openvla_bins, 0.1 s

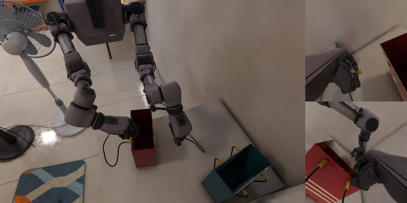R -92 139 681, 37 70 61, 93 -32 -20, 20, tips 15 29 124, 22 64 125, 5 64 125, -11 40 66, -27 38 59. L 100 163 719, 0 62 78, -42 -71 57, 0, tips 15 -36 108, 21 -53 110, 5 -45 63, -12 -43 55, -28 -40 51. Base. Camera 1615, -2 -62 -78

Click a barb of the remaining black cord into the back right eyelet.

128 131 132 128 128 128 52 128 128 128 128 128 128 128 128 128 128 128 128 128 128 128 119 129 128 128 127 130 0 128 128 128 128 128 128 128 128 128 128 128 128 128 128 128 128 128 128
